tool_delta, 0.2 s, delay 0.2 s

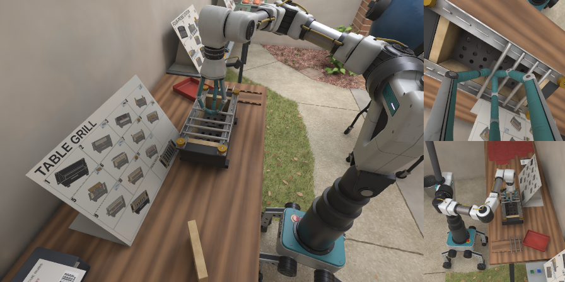R 13 462 621, 0 100 0, -21 0 -98, 6, tips 0 -16 199, 5 4 199, -5 4 199. Base. Camera 1462, 2 70 71, 100 -3 0

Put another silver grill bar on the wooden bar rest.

R509454462500500512494t500505499i494496497m506496497 B500500500
